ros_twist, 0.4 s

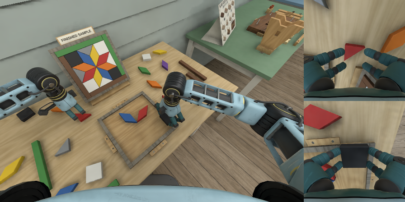R 398 -74 41, 0 -1 -100, -80 -60 1, 52, tips 19 -34 118, 19 34 119, -19 34 119, -19 -34 119. L 420 358 45, 0 0 -100, 62 78 0, 36, tips 19 26 111, 19 -26 110, -19 -26 111, -19 26 111. Base. Head 0 55. Camera 125 1 566, 57 0 -82, 0 -100 0

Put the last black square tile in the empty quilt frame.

right_twist: {linear: {x: -0.024, y: 0.052, z: -0.005}, angular: {x: 0.01, y: 0.00, z: 0.08}}
right_gripper: {position: 0.038}
right_thumb: {thumb_x: 0.000, thumb_y: 0.000, thumb_z: 0.000}
right_index: {index_x: 0.000, index_y: 0.000, index_z: 0.000}
right_middle: {middle_x: 0.000, middle_y: 0.000, middle_z: 0.000}
right_ring: {ring_x: 0.000, ring_y: 0.000, ring_z: 0.000}
left_twist: {linear: {x: 0.014, y: 0.286, z: 0.002}, angular: {x: 0.00, y: -0.02, z: 1.66}}
left_gripper: {position: 0.036}
left_thumb: {thumb_x: 0.000, thumb_y: 0.000, thumb_z: 0.000}
left_index: {index_x: 0.000, index_y: 0.000, index_z: 0.000}
left_middle: {middle_x: 0.000, middle_y: 0.000, middle_z: 0.000}
left_ring: {ring_x: 0.000, ring_y: 0.000, ring_z: 0.000}
cmd_vel: {linear: {x: 0.000, y: 0.000}, angular: {z: 0.000}}
head: {pan: 0.00, tilt: 0.00}
